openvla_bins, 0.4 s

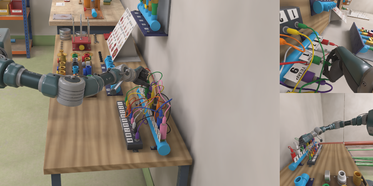R 48 -42 1806, 83 41 38, -17 -46 87, 1, tips 16 35 106, 18 58 109, 6 45 62, -10 43 56, -22 42 50. Base. Camera 915, 5 -90 -44

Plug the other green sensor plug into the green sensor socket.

126 142 131 128 128 128 0 128 128 128 128 128 128 128 128 128 128 128 128 128 128 128 128 128 128
